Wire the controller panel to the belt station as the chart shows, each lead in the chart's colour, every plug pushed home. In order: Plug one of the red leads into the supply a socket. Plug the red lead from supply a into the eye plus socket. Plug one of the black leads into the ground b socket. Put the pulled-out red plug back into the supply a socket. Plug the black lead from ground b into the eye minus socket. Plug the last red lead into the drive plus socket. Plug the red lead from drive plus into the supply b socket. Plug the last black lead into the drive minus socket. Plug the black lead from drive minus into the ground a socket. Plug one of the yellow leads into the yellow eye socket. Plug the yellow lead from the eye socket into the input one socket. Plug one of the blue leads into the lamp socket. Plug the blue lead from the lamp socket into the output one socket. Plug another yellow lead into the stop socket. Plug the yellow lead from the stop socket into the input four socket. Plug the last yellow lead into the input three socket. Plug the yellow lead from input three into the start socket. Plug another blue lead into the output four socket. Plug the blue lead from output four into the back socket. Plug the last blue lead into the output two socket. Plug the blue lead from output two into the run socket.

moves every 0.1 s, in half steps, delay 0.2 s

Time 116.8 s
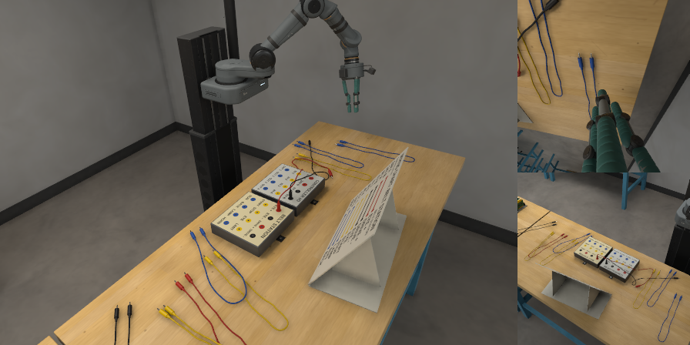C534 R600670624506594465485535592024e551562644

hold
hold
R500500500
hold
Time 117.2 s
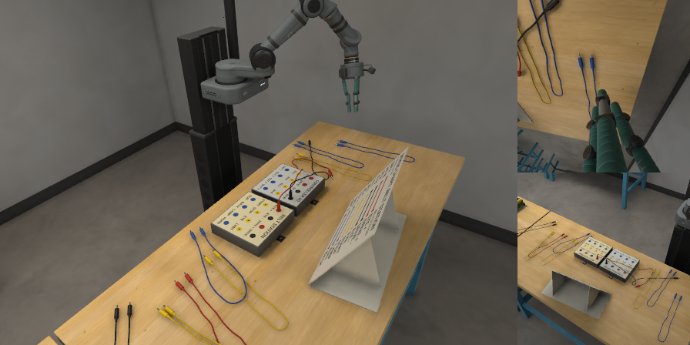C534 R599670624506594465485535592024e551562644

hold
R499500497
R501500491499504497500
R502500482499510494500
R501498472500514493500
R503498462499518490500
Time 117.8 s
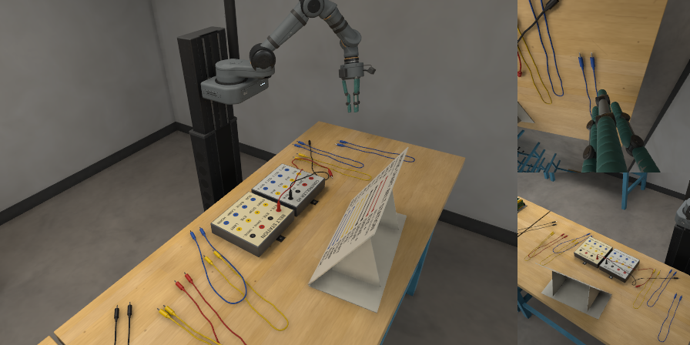C534 R600670622506593465489536593024e551562643

R502498453500522488500
R500496445499528487500
R498496437498532484500e498494475
R497496431500534481500e495492471
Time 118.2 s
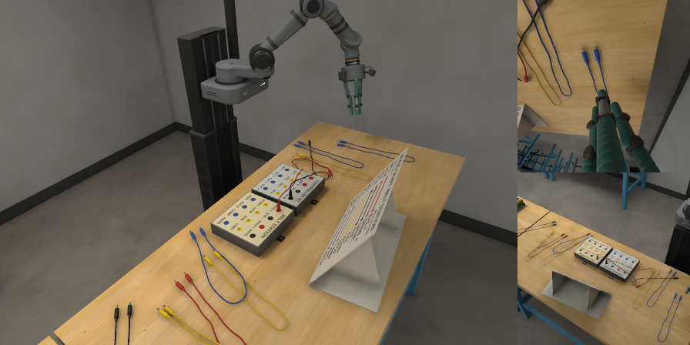C534 R600669614508593464504536593024e550561639

R496496426501538479500e492494464
R490494417500542478500e490494460
R483494413501544477500e487494458
R478494409502548475500
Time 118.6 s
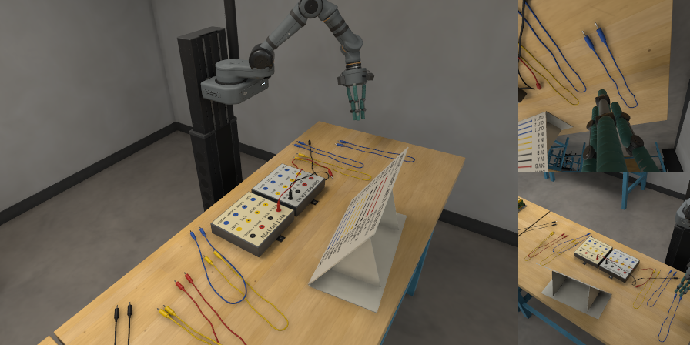C534 R598668596511591461539532586024e549560630

R472494408501552472500
R466496406502554471500
R459496406505556470500e476492453
R452496409507558471500
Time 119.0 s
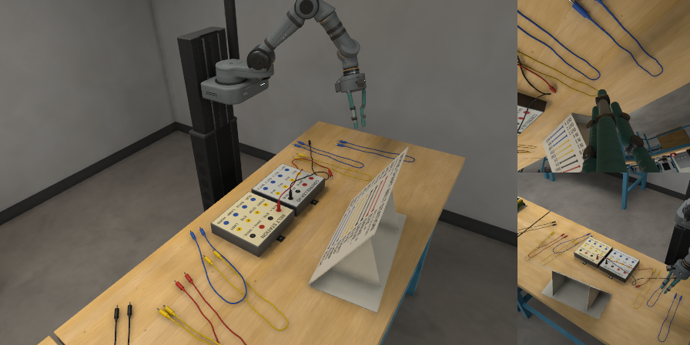C534 R593667578513590458570521568024e545559622

R446498415508558469500
R439498417509560468500
R431498422510562466500
R424500429512564467500
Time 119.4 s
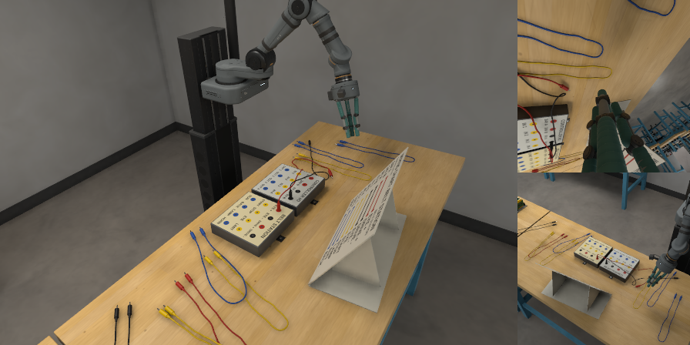C534 R580667556515589457597495525024e536556608

R422502440514564468500
R420502448515564467500
R417504455517564466500
R414504463519564467500
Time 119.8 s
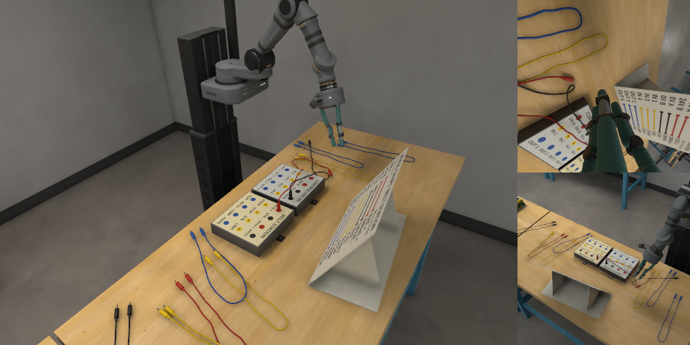C534 R566667544517589457595473482024e529555601

R414502468519560467500
R409498472522550466500e428488465
R421486475519514472500e416488460
R441474481506460483500
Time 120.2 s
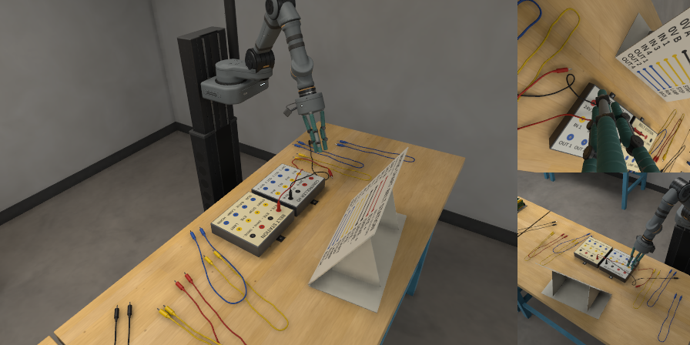C534 R545667535523590462564457436024e513552593

R470466488487410498500
R492466497473388509500
R497472505468388513500
R490476508466396511500
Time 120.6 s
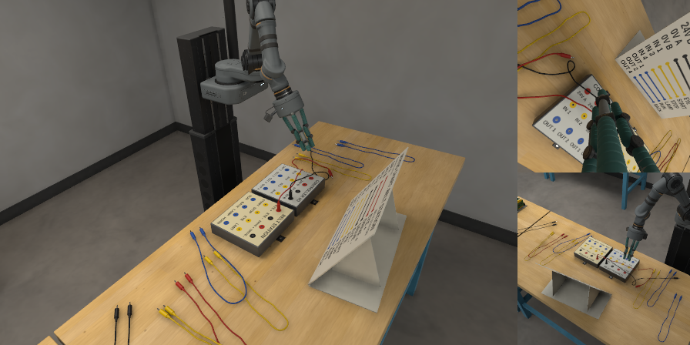C534 R537660532543587476586452481024e498550587

R482478510467404510500
R478482512470412509500
R475486512473418509500e474496485
R472490513476424508500
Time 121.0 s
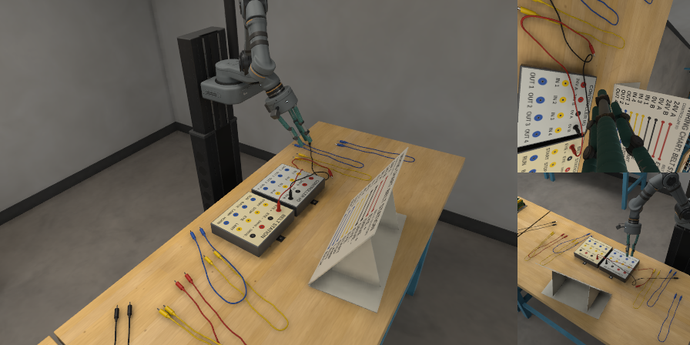C534 R533656535549587490575464556024e492550584

R468490513478430505500
R467492514481436504500
R467494514482442505500
R468494513487448506500
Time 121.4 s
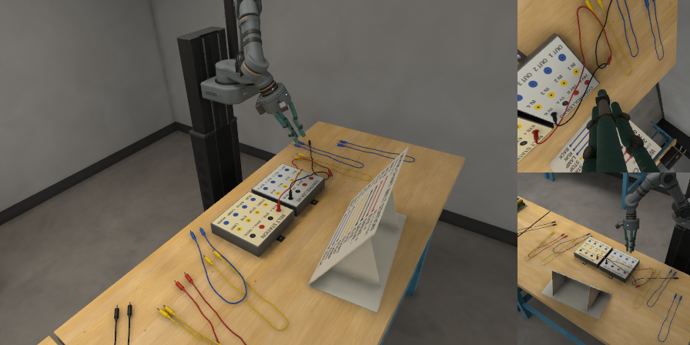C534 R526653538547588501535481592024e488550582

R470494509490456505500
R473498509492464502500
R478498507493472500500
R482498505494478501500
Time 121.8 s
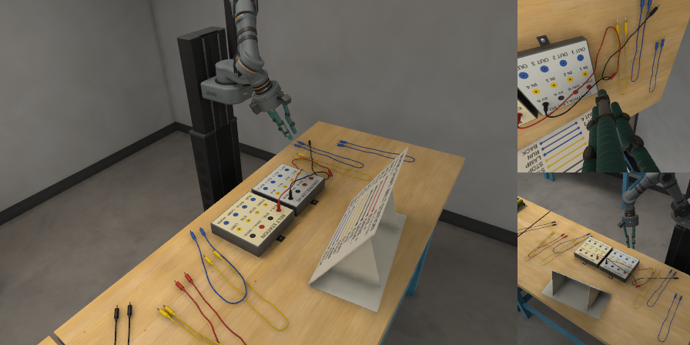C534 R521652540543590507505490599024e486549581

R489498502496486502500
R496500502499494502500
hold
R500500500
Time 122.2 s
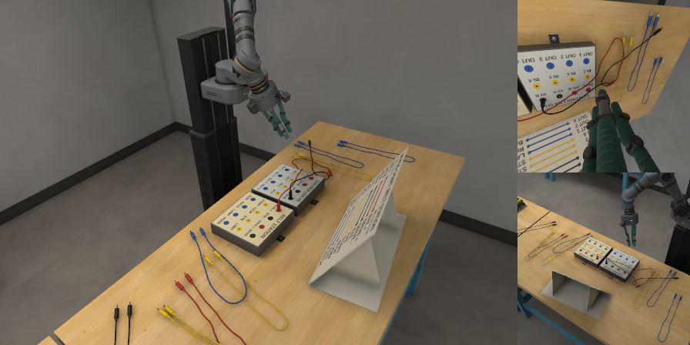C534 R517652541541591510491493599024e484549581

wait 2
B500502500
B500512500
B500527500
B499542500
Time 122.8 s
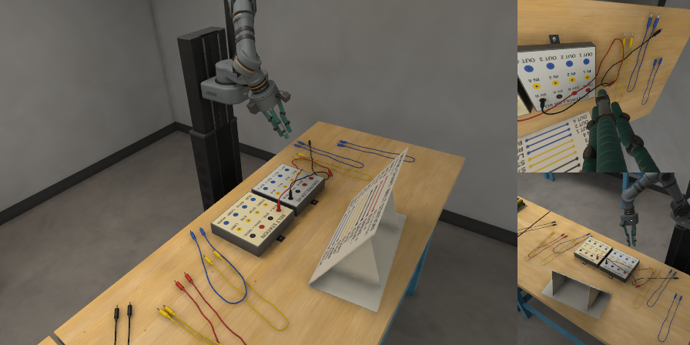C534 R517652541541591510490493599024e485549582

B499552500
B500556500
B500553500
B499545501
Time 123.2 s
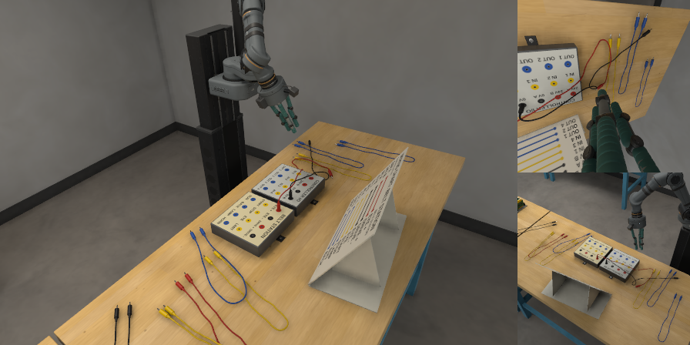C534 R527652555541591510490493599024e494549594

B499533501
B500518500
hold
hold
